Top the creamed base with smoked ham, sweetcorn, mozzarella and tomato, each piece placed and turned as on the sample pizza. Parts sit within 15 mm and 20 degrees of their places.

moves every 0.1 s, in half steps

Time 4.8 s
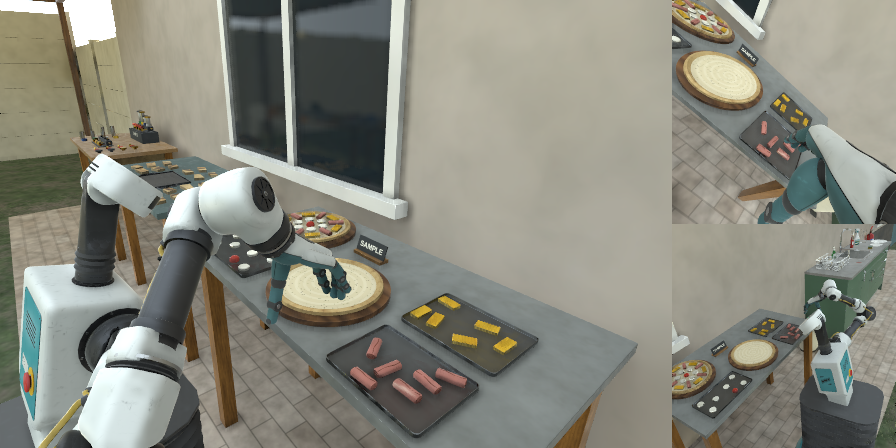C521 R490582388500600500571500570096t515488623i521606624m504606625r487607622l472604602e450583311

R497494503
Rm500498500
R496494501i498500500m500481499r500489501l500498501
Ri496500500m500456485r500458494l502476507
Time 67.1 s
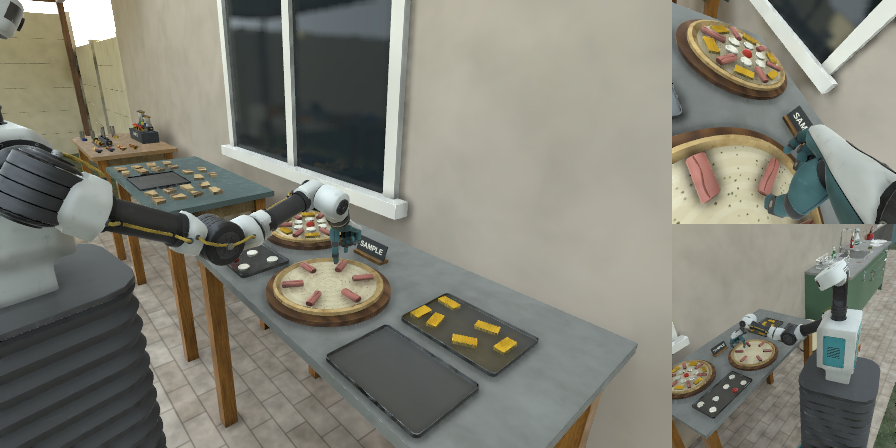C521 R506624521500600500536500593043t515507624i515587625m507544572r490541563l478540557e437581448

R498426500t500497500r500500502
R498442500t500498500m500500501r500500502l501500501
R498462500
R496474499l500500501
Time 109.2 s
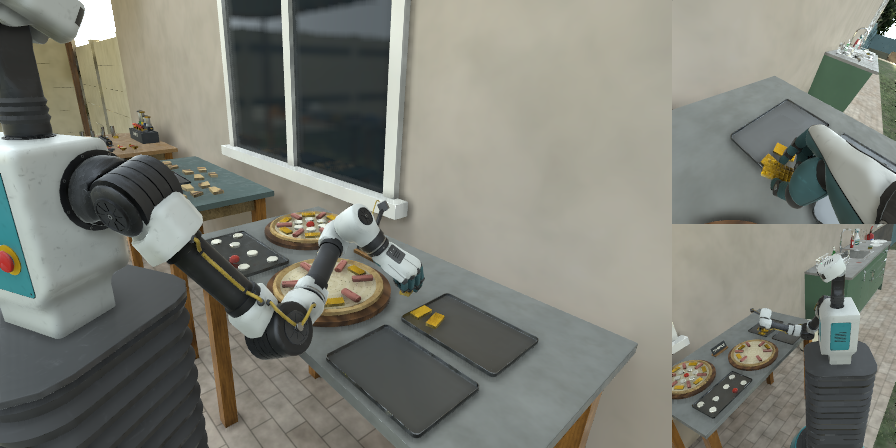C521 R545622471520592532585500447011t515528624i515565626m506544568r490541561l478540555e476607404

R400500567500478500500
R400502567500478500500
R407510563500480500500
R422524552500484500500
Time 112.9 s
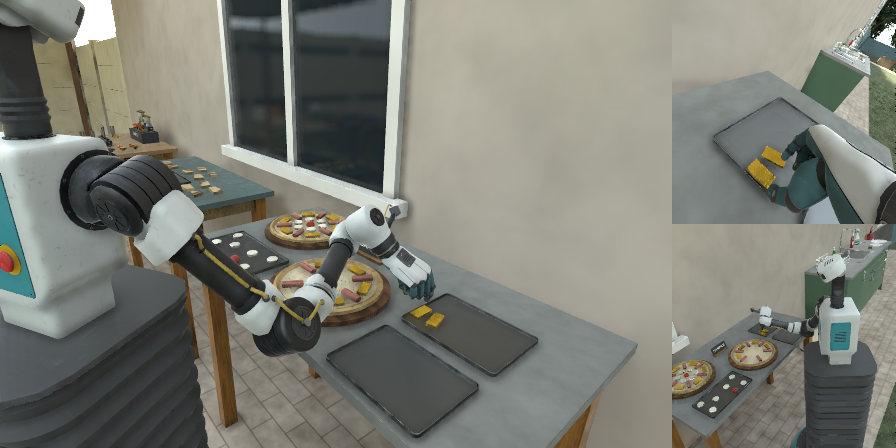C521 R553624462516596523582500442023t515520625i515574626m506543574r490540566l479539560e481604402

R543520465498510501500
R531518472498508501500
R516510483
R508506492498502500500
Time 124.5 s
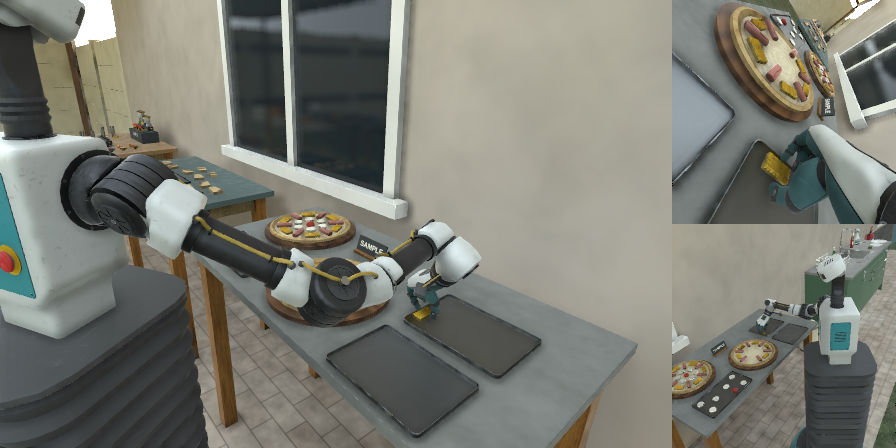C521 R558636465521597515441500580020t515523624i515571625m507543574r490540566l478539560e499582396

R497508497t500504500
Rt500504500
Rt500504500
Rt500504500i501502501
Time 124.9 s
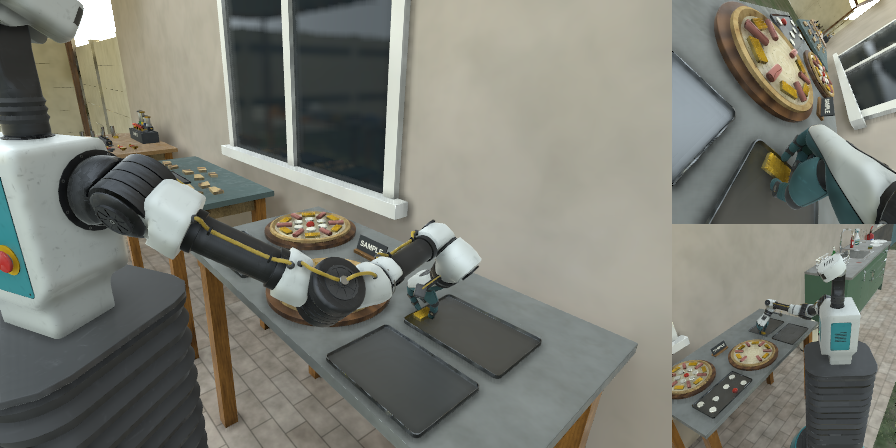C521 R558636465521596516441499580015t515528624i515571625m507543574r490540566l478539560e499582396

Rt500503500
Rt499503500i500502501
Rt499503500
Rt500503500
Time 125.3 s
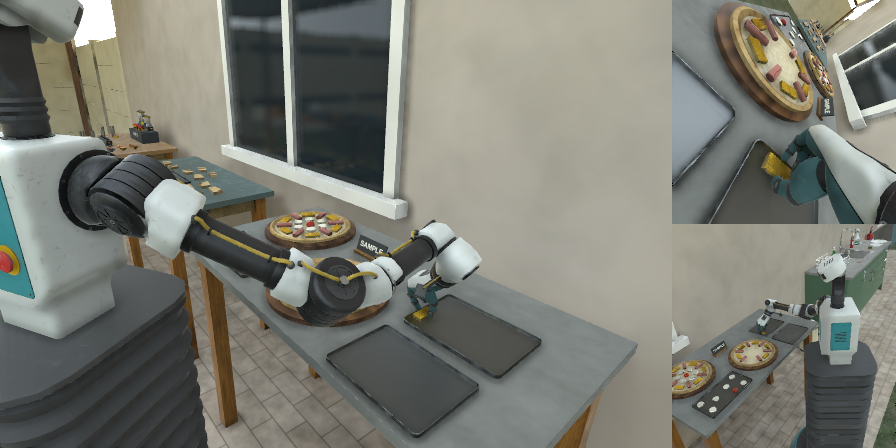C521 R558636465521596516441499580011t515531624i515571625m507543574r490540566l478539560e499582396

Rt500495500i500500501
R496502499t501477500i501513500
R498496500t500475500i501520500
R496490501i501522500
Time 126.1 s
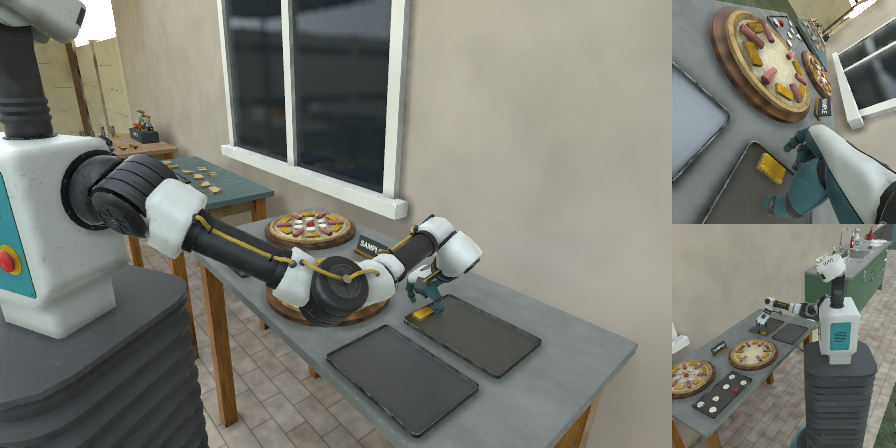C521 R559632465520597515442500581045t515506624i515589625m507543574r490540566l478539560e500581395

R496474501496526507500
R497486503494536509500
R497492503493540511500
R497492503495540513500
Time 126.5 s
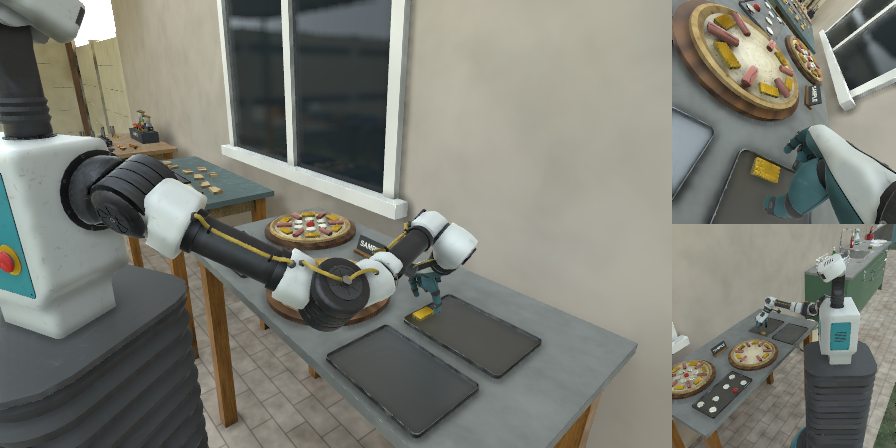C521 R558629466517598507460500592044t515506624i515588625m507543574r490540566l478539560e500580391

R498492501497540514500
R500492502497540512500
R498494501497540512500
R498496501499540514500
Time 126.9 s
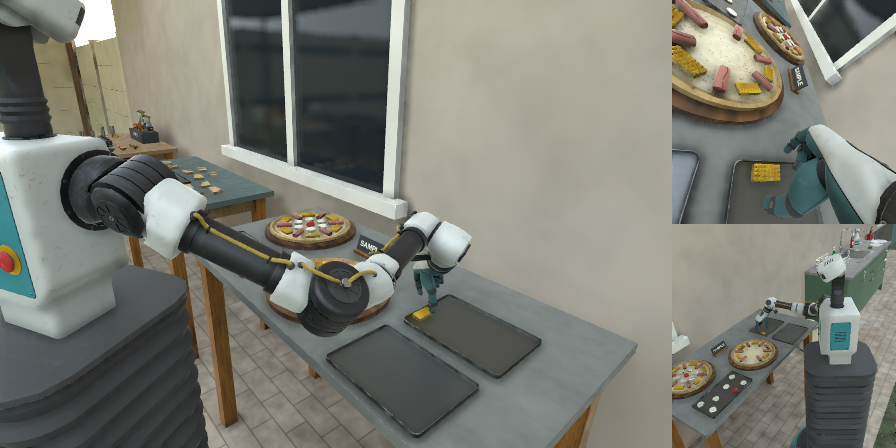C521 R558629466509600501487500599044t515506624i515587625m507543574r490540566l478539560e500581389

R498496501499540514500
R500496502499540512500
R499496504501540513500
R498498501503540513500
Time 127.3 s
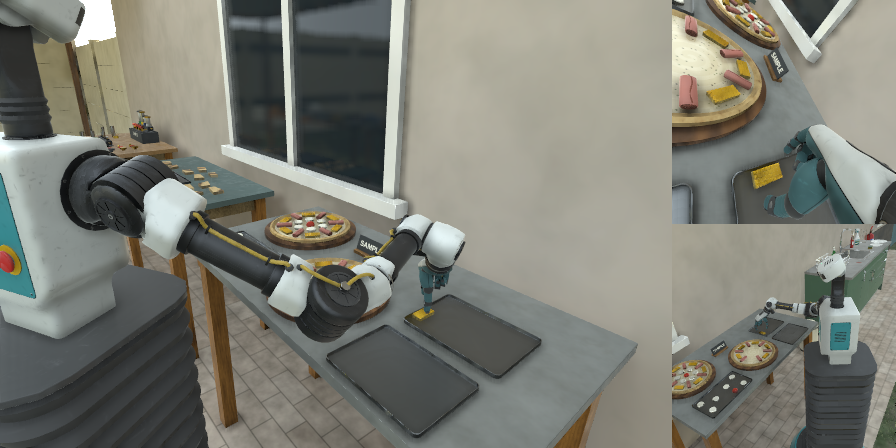C521 R558629467500600500514500599044t515506624i515587625m507543574r490540566l478539560e500581386

R498496501503540513500
R498496500503540513500
R498496500506540512500
R499498498506540512500
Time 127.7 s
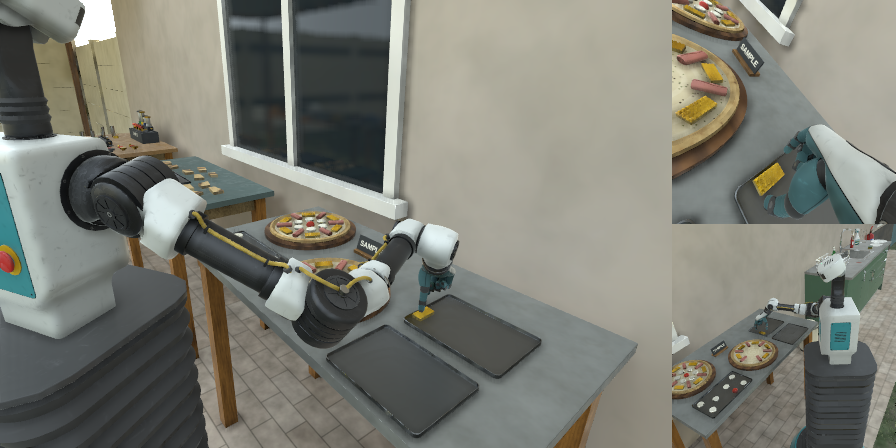C521 R558629467491600504541500591044t515506624i515587625m507543574r490540566l478539560e499582383

R498496500506540512500
R498496500507540512500
R498496500508538510500
R499498498508536508500
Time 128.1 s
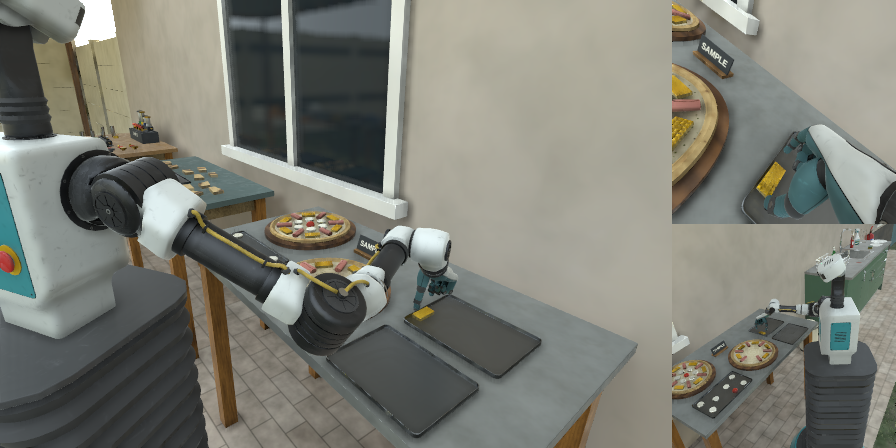C521 R558629467486598512564500577044t515506624i515587625m507543574r490540566l478539560e498582380

R496498499506532508500
R496498499507526506500
R496496501505518505500
R496498499503512503500
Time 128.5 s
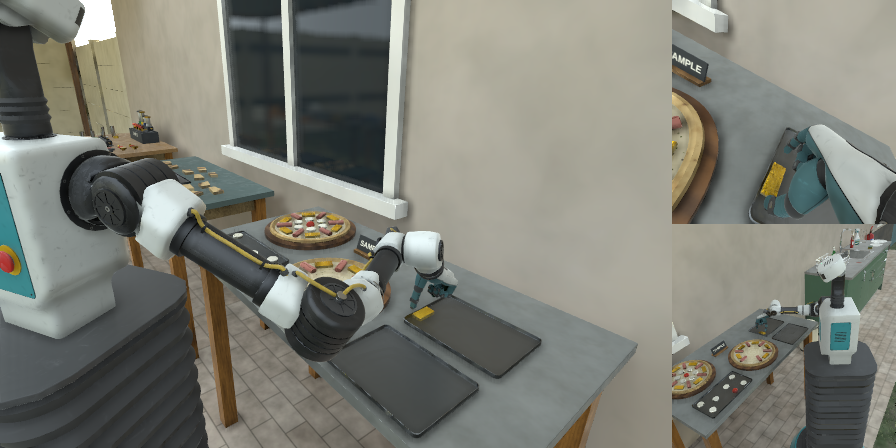C521 R558629467484597519577500564044t515506624i515587625m507543574r490540566l478539560e498582377

R498496500502508500500
R498496500
hold
hold
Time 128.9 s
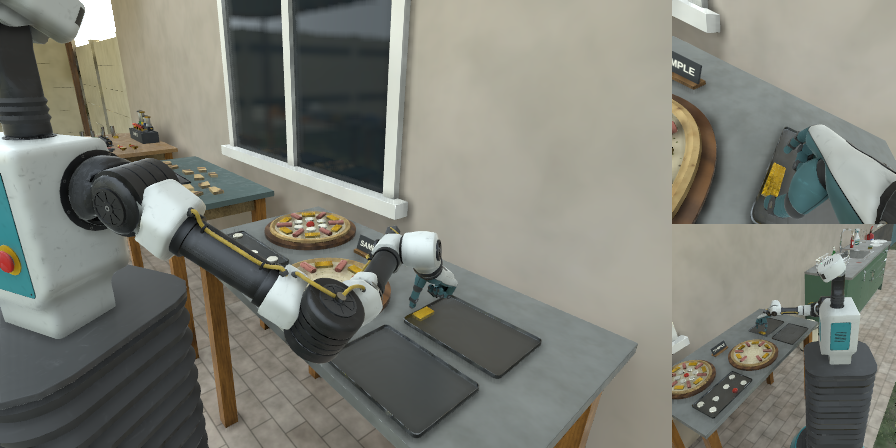C521 R558629467485597520579500561044t515506624i515587625m507543574r490540566l478539560e497582377

hold
hold
R498498501
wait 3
R494520501
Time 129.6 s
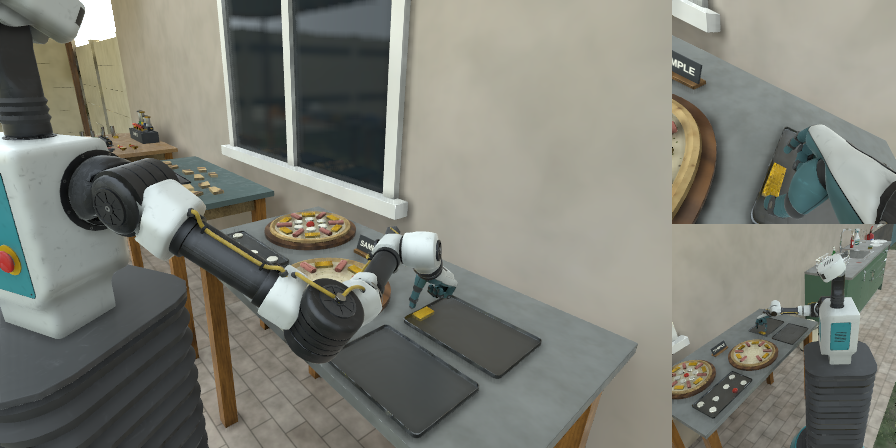C521 R558629467484597520579500561044t515506624i515587625m507543574r490540566l478539560e497582377

R492542500t500504500i500494500
R492546500
R496532499500500500500t500504500i500495500
R496516499t500504500i500495500
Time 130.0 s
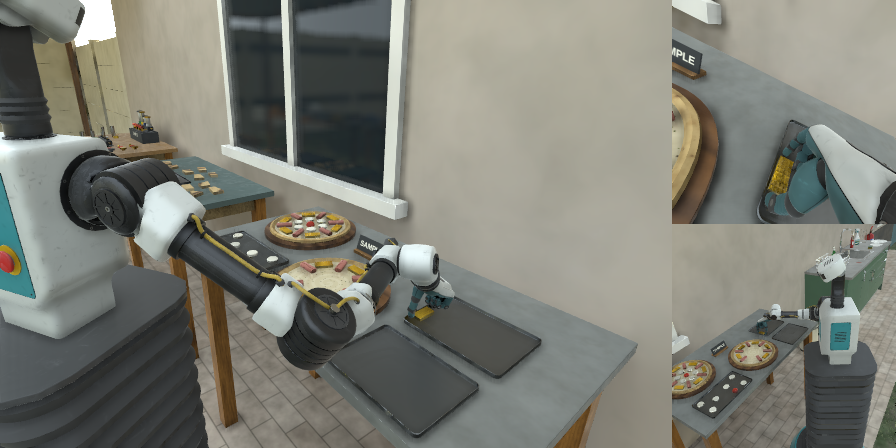C521 R557637468484597520579500562038t515510624i515582625m507543574r490540566l478539560e494588379

Ri500495500
Rt500504500i500495500
Rt500499500i500499500
Rt500503500i501496500m500500499r500500499l501500499
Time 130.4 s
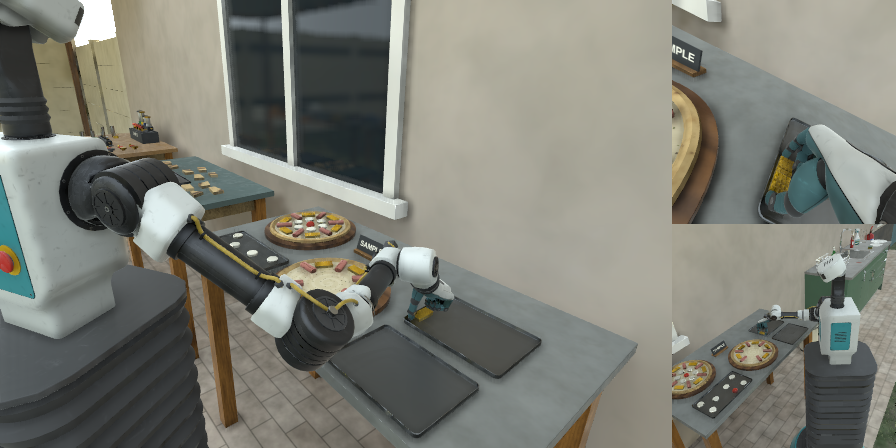C521 R557638467484597520579500562035t515511624i515578625m507543574r490540566l478539559e494588379

R498490501m500500497r500500497l501500498
R498476500t500505500i501496500l501500497
R491454504500498500500t500506500i500496500m500500497r500500497
R480434508500496500500m500500497r500501498l500501498
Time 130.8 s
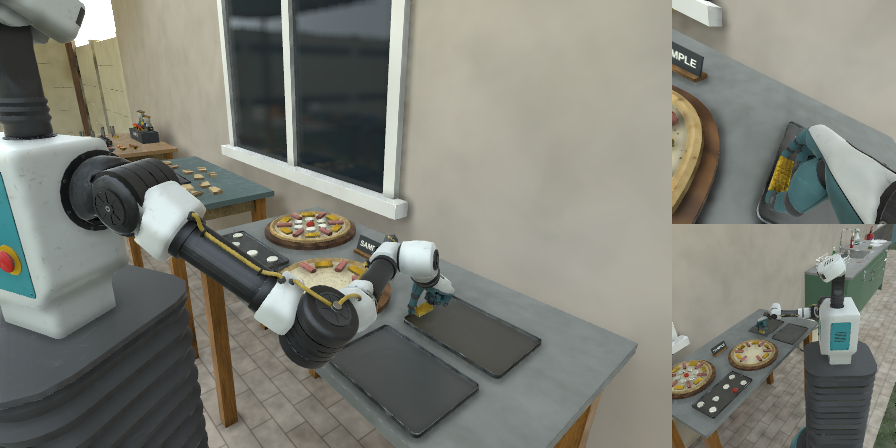C521 R556632468484597520578500562033t515512625i515577626m507543571r490540562l479539557e495586378

R454428520500492500500i500495499r500501498
R424438534500486500500m500500498
R401458545500482500500
R392478551500480500500
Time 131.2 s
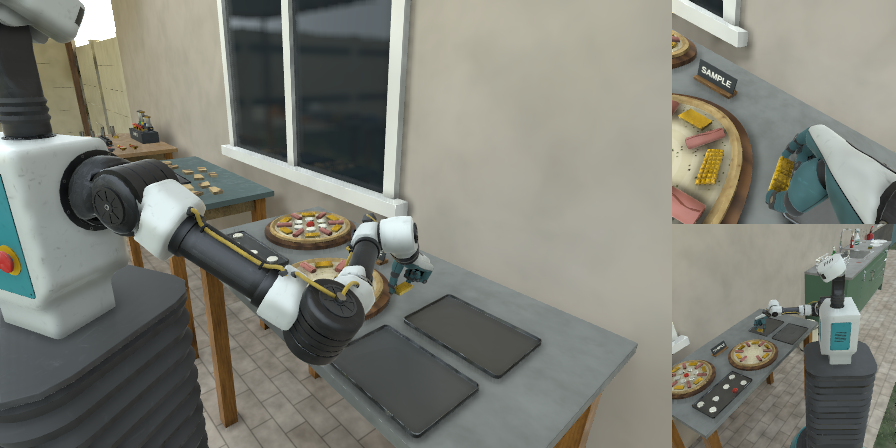C521 R541622475482597519572500569033t515512625i515577625m507543568r490541561l479540556e497581375

R387490552500480500500
R387496554500480502500
R387496552500480502500
R389498552500480500500
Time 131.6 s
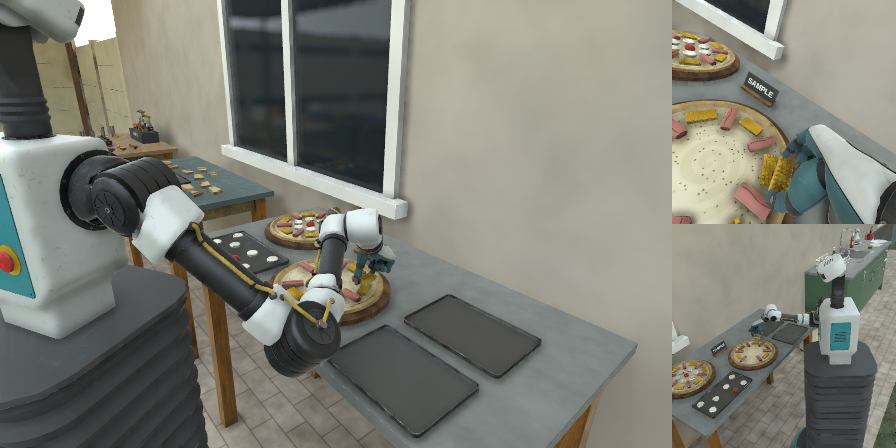C521 R520622485480597516562500578033t515512625i515576625m507543568r490541561l479540556e489596383

R387496552500478500500
R387498552500480500500
R387498552500480500500
R387498552500480500500
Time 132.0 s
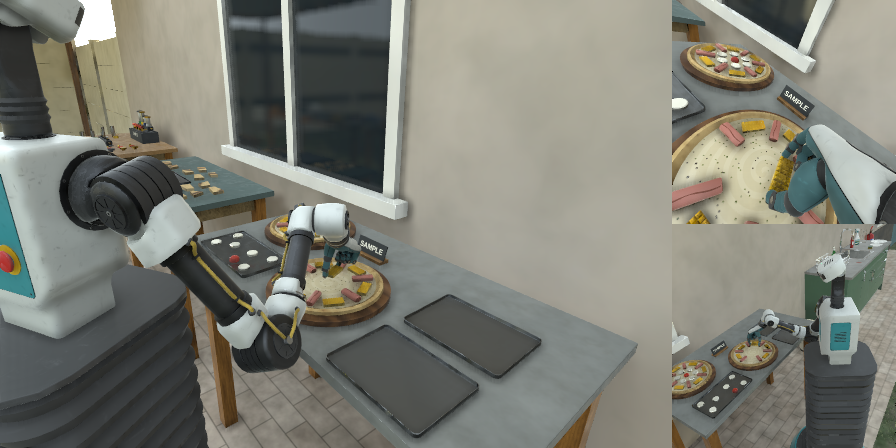C521 R498622495478597513551500586033t515512625i515576625m507543568r490541561l479540556e471611400

R387498552500478500500
R387500552500478500500
R395510547500480502500
R413524539500484502500
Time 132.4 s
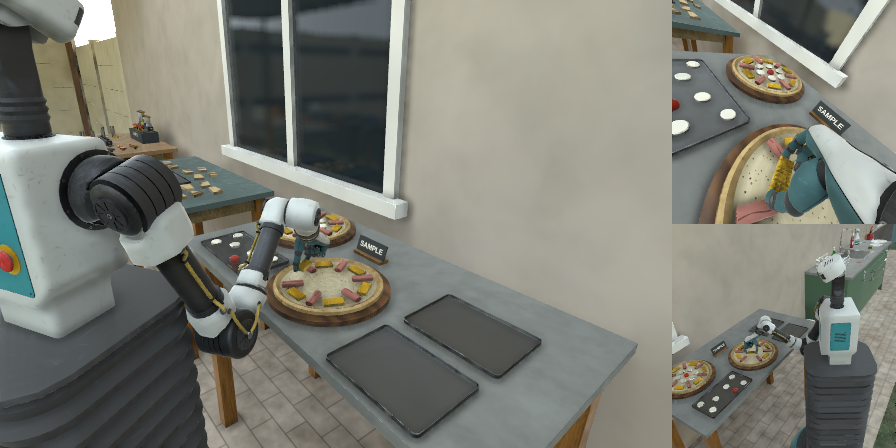C521 R477623505476597510538500592033t515512625i515576625m507543568r490541561l479540556e448617417

R440536527500490500500
R468542513
R487538503500498500500
R496524499
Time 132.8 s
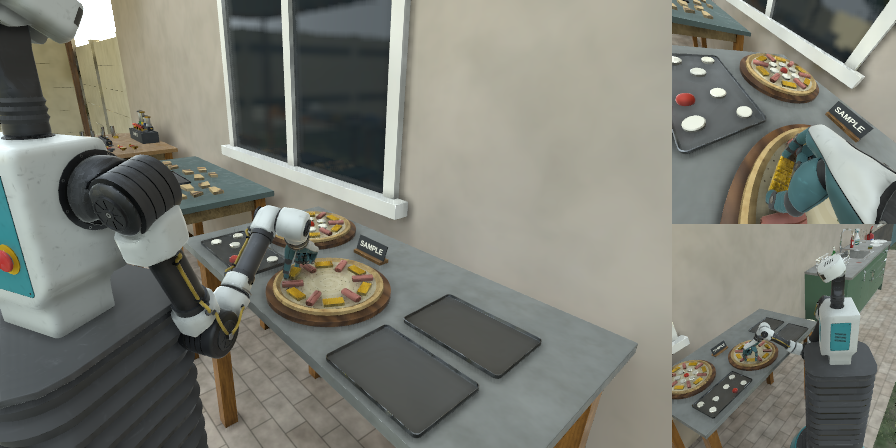C521 R471630508476597509535500594033t515512625i515576625m507543568r490541561l479540556e438619420

R498510500
R498502500
hold
hold
hold
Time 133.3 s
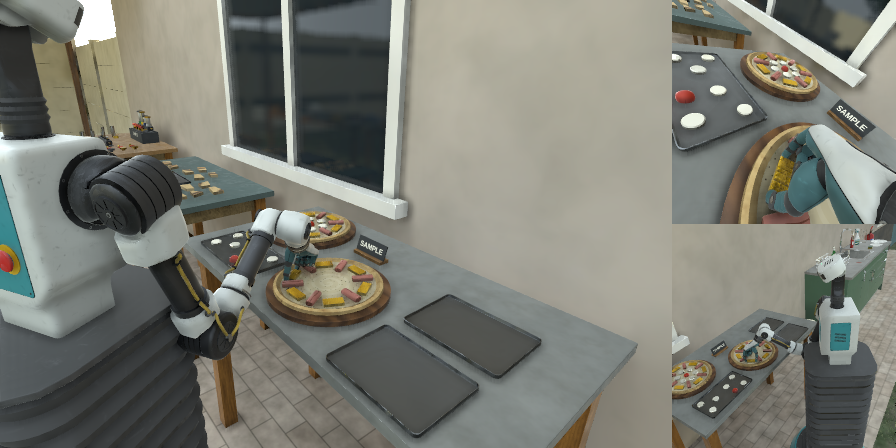C521 R471632508475597509535500594033t515512625i515576625m507543568r490541561l479540556e438619419

Rt500502500i500498500
R498498500t499500500i500499500
Rt500498500i500502500
R496492499t500496500i500504500
R496476499t500495500i500505500
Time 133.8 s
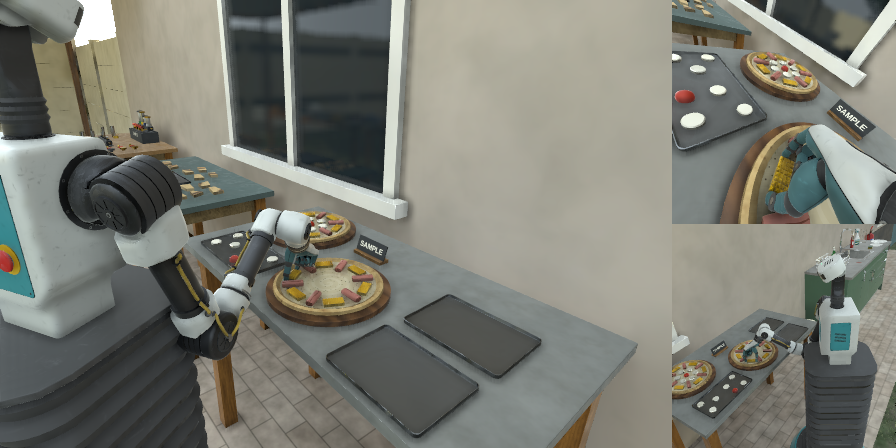C521 R471632508475597509535500594035t515511625i515578625m507543568r490541561l479540556e438619419

R498456500t500498500i500506500m500500501r500500501l500500501
R498436500m500500503r500500502l500500502
R498426500t500504500i500496500m500500506r500499505l500499504
R498432500
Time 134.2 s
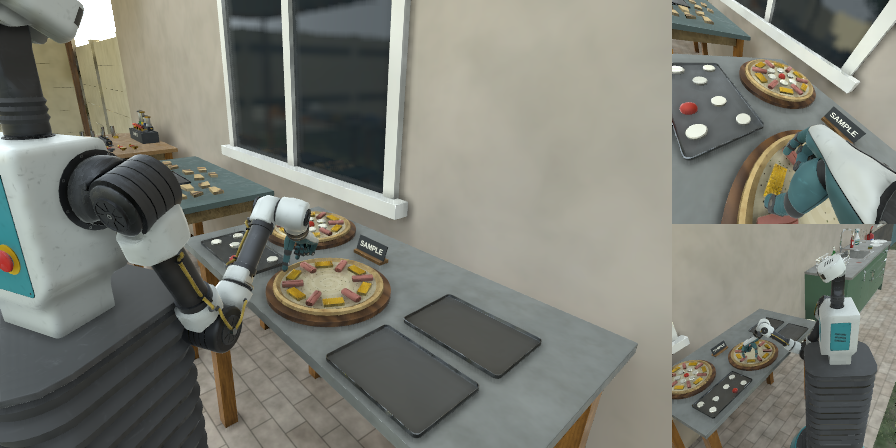C521 R471622508476597509535500594040t515509625i515583625m507543572r490541564l478540558e439617423

R498446500t500504500i500495500
R498466500t500503500
R498478500t500503500
R496490499t500503500
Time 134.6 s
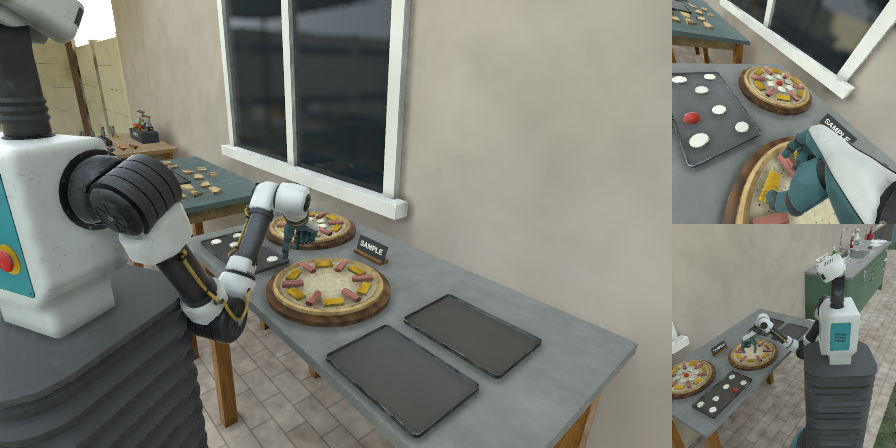C521 R471614508476597509535500594033t515513625i515578625m507543574r490540566l478539560e441615427

Rt501503500i501495500m500500499r500500499l501500499
Rt500502500i500499500m499500500r499500500l501500500
R498496500i500501500r500500501
Rr500500501
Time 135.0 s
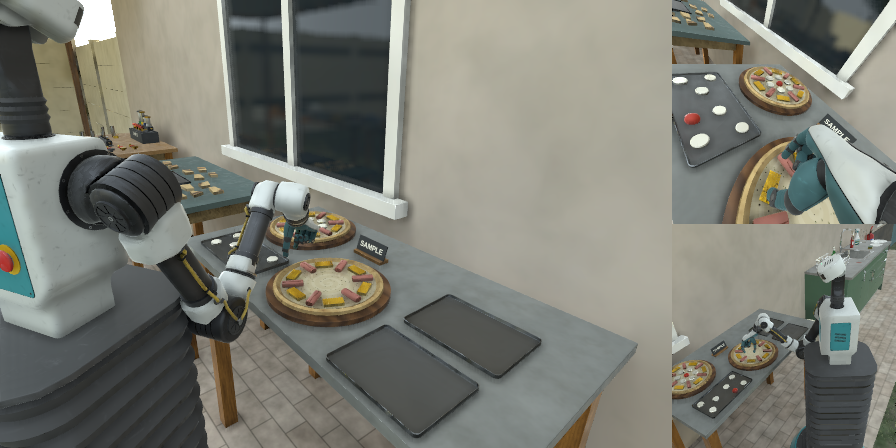C521 R471614508475597509535500594030t515516625i515577625m506543574r490540566l479539559e441615427

B501503500
B502512500
B504525500
B506538499
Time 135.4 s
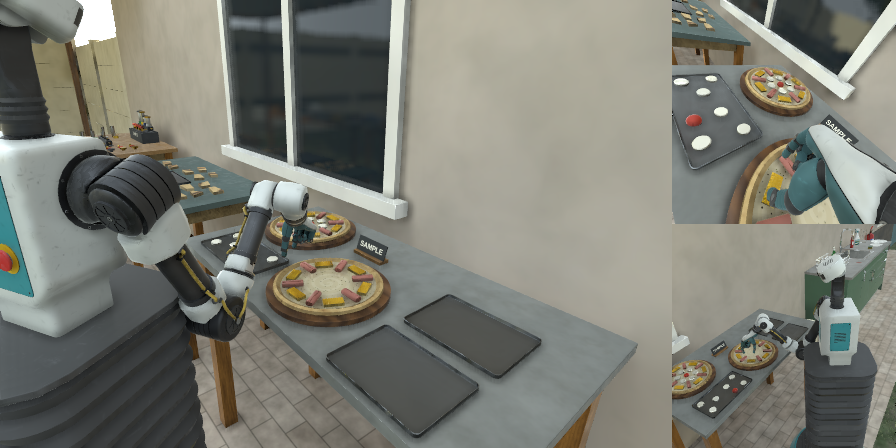C521 R469614510475596509535500594030t515516625i515578625m506543574r490540566l479539560e437615430

B509549499
B511558499
B511564500
B511567499
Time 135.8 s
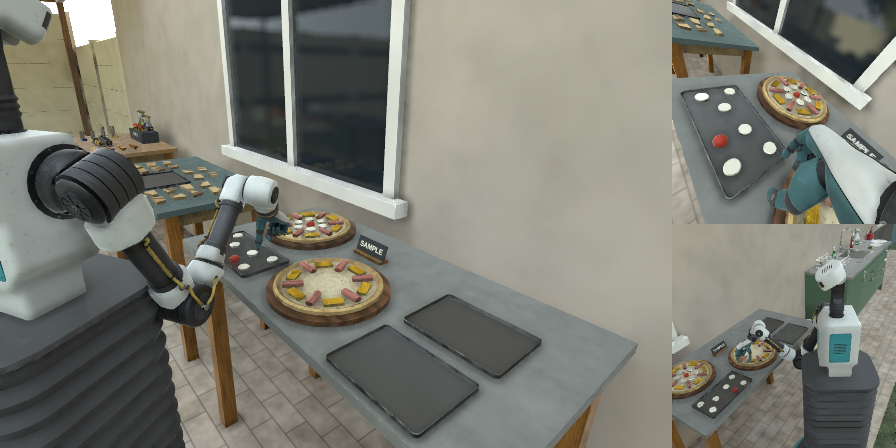C521 R450614520476597509535500594030t515516625i515578625m506543574r490540566l479539560e417615442

B511566499
B511562499
B510555500
B508546500
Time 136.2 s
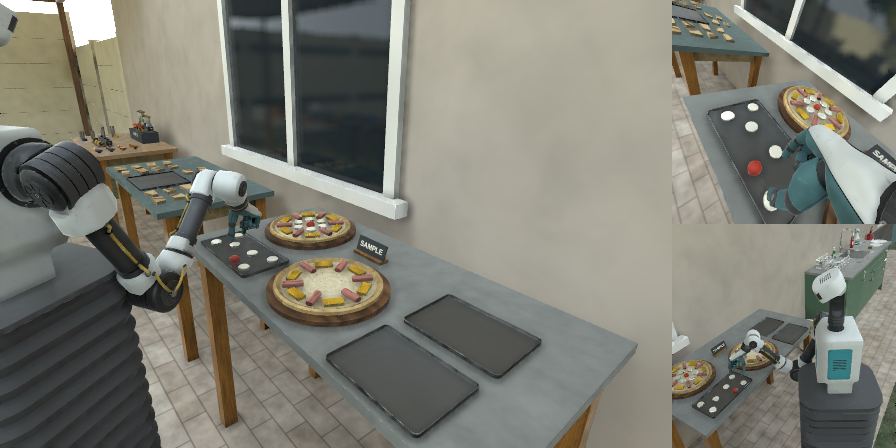C521 R428614534476597509535500594030t515516625i515578625m506543574r490540566l479539560e396615455

B506535499
B504522499
hold
hold
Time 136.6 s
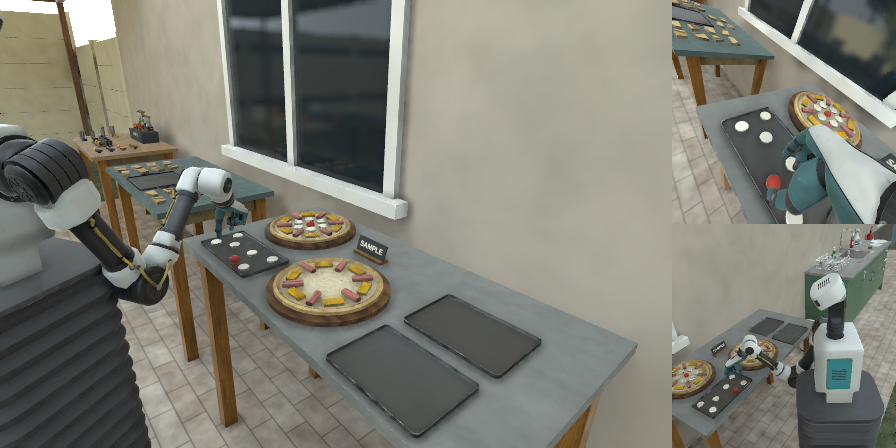C521 R416614541476597509536500593030t515516625i515578625m506543574r490540566l479539560e387615460

hold
hold
hold
hold
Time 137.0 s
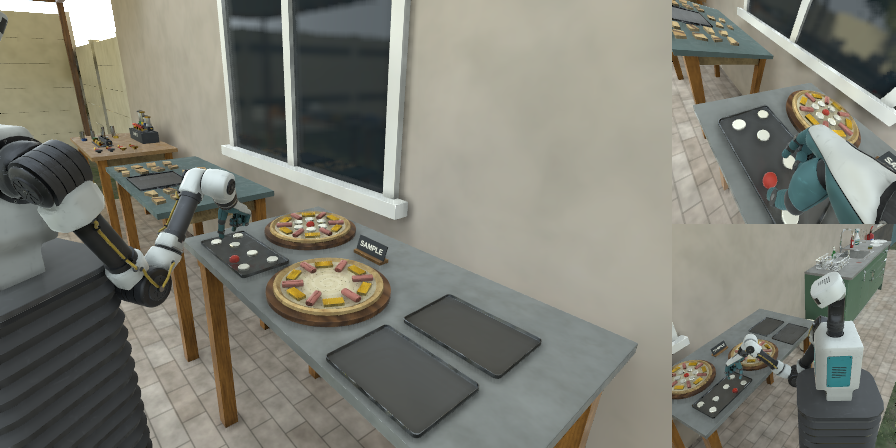C521 R418614540475597509536500593030t515516625i515578625m506543574r490540566l479539560e387615460

hold
hold
hold
R497500514500494498500
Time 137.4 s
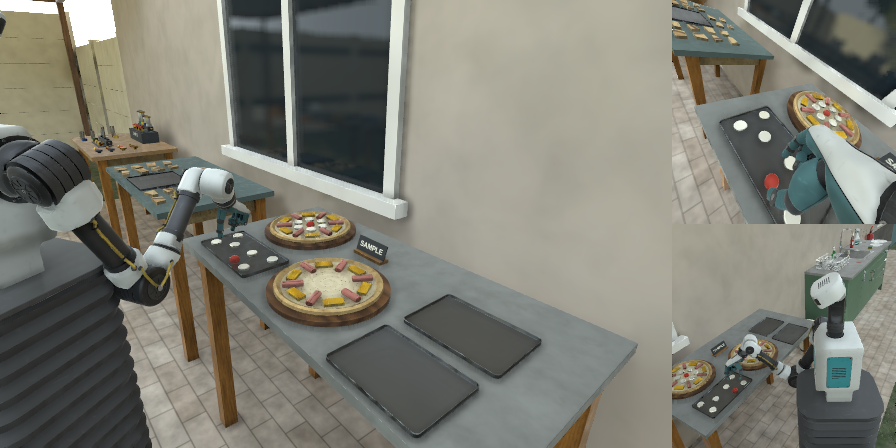C521 R417614540476597509536500593030t515516625i515578625m506543574r490540566l479539560e387615460

R492504533499488496500
R486510560499480494500
R484516578498476491500
R483522591498472489500
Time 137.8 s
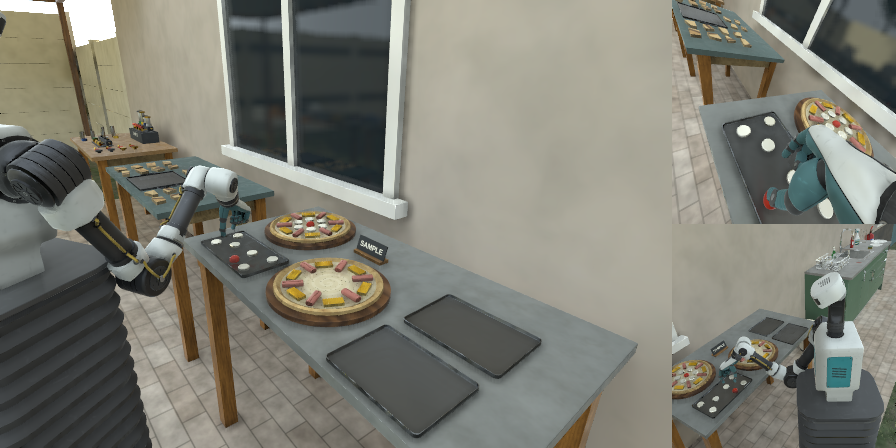C521 R416616551478597505524500597030t515516625i515578625m506543574r490540566l479539560e385611468

R485528591499470487500
R486534579501472488500
R489538563500478490500
R490536545501484494500
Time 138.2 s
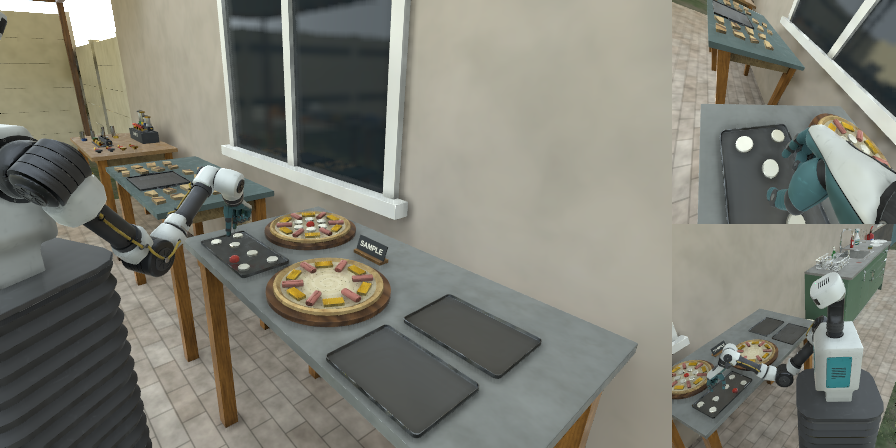C521 R414622565484599501507500600030t515516625i515578625m506543574r490540566l479539560e384604479

R493530531501490496500
R496520518501494496500
R496510509
R497502503
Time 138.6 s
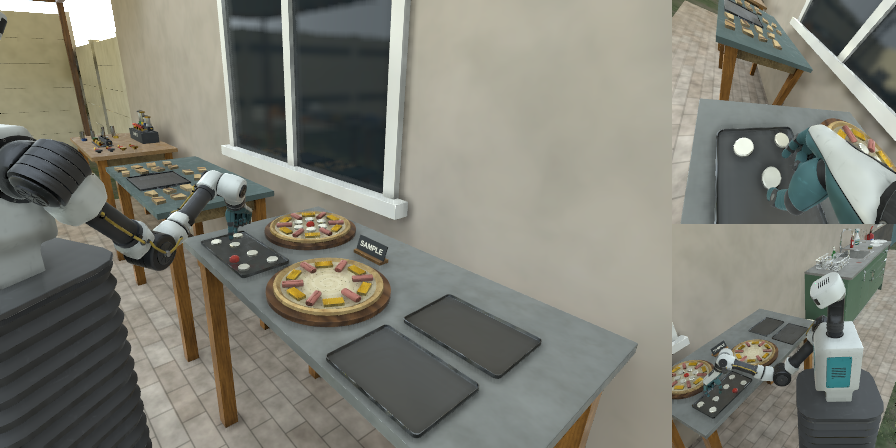C521 R413629571487599500500500600030t515516625i515578625m506543574r490540566l479539560e384602481

hold
hold
hold
R499520498
R500542498t500506500i500495500
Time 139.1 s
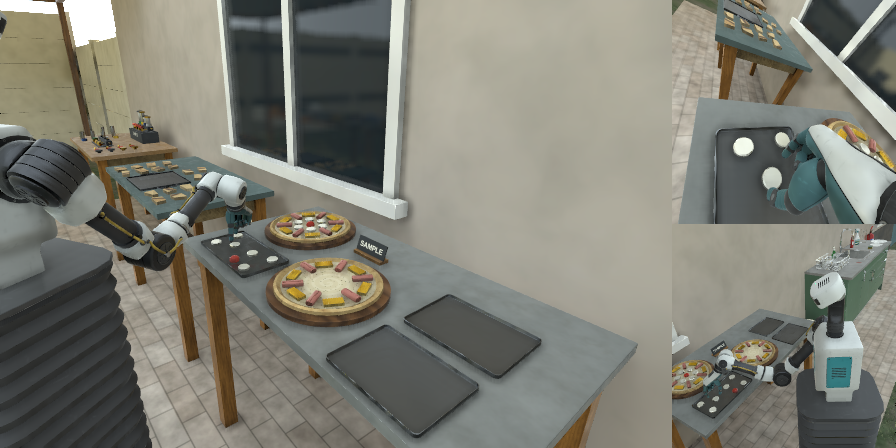C521 R414631571487599500500500600030t515516625i515578625m506543574r490540566l479539560e384603481

R499548496
R499532498502500500500t500506500i500495500
R498516500t500505500i500495500
R498504500t500505500i500495500
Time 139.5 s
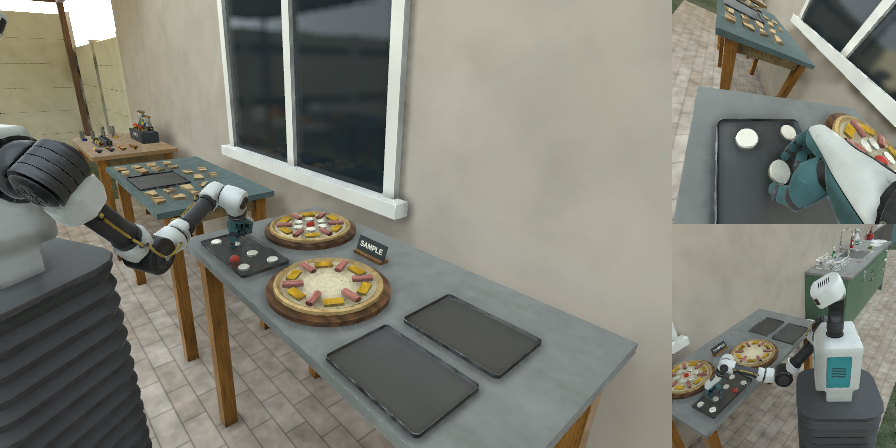C521 R414637571487599501500499600020t515522625i515572625m506543574r490540566l479539560e384604479

Rt500505500i500495500
Rt500503499i500498499r500500499
Rt500505499i500495499m501500498r500500498l500500498
R496492499m501500497r500500497
R496478499t500506499m500500497r500500497l500500497
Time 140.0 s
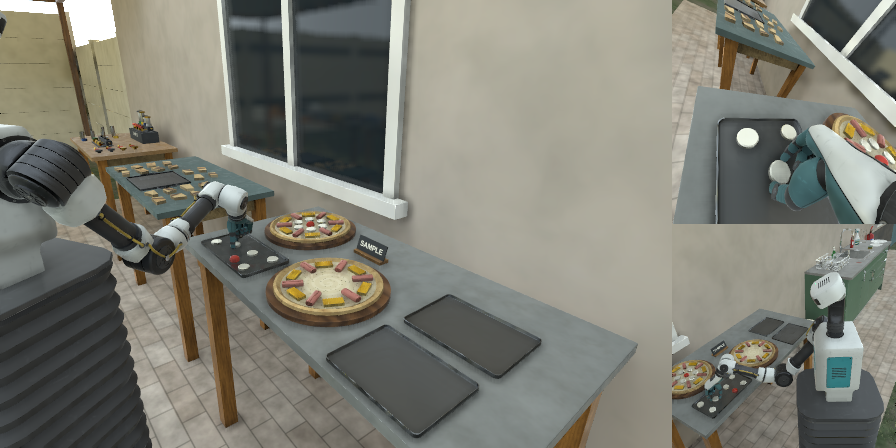C521 R414637571487599500500500600018t515524625i515570625m507543572r490540564l479539558e385604479

R501454494500498500500m500500497r500500497
R514432485
R535426465500496500500i501495499m500500498r500501498l500501499
R559436440500492500500
